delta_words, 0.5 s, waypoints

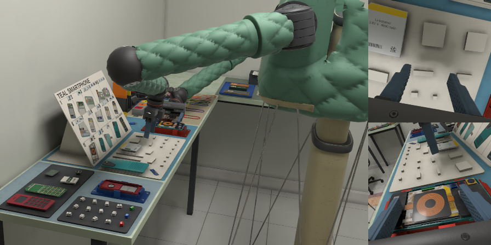R -29 675 1930, -21 31 -93, -98 0 22, 90. L -101 667 1739, -13 99 4, 27 0 96, 58. Base. Camera 723, 2 33 94, 100 -7 0

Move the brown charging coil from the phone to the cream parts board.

R right 2 down 12 away 1 tipaway 2 tipright 1 L right 37 up 7 away 128 tipaway 1 cw 1 tipleft 4 B500500500
